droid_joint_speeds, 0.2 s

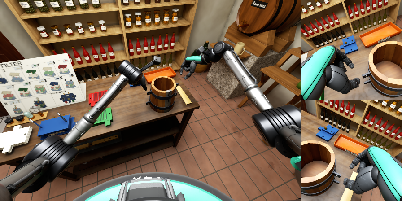R joints 45 31 -26 67 64 -69 -7, 608 -222 1039, -12 31 -94, 94 33 -1, 16, tips 15 25 124, 15 68 125, 6 44 75, -10 40 66, -21 39 60. L joints 34 12 -42 98 5 -83 69, 533 3 1040, 11 -31 -95, -94 -33 0, 15, tips 15 -25 124, 15 -68 125, 6 -44 74, -10 -40 66, -22 -39 60. Torso joints 412. Base. Head -3 50. Camera 80 -5 1466, 64 -4 -77, -6 -100 0

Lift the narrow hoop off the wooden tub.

[-0.18, -0.10, -0.03, -0.02, -0.07, 0.24, 0.02, 0.83, 0.000, 0.000, 0.000, 0.000, 0.000, 0.000, 0.000, 0.000, 0.000, 0.000, 0.000, 0.000, 0.000, 0.000, 0.000, 0.06, 0.09, -0.30, -0.28, 0.05, 0.40, 0.27, 0.84, 0.000, 0.000, 0.000, 0.000, 0.000, 0.000, 0.000, 0.000, 0.000, 0.000, 0.000, 0.000, 0.000, 0.000, 0.000, -0.001, 0.000, 0.000, 0.00, 0.00, 0.00]
